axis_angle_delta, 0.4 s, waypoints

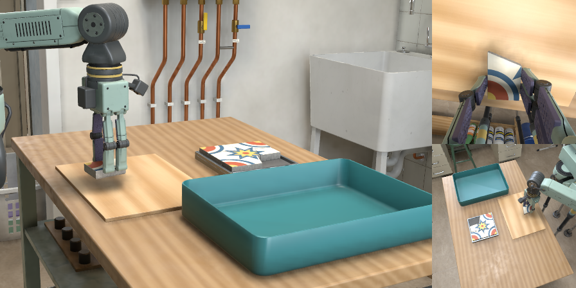R 488 87 60, 0 0 -100, 13 -99 0, 51. Base. Camera 89 -1000 409, 48 83 -27, 87 -50 3

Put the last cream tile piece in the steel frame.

position: 4.7 -0.7 2.2; rotation: 0.00 0.00 -1.00 25.1; gripper: 4.2
base: -0.1 0.0 0.0
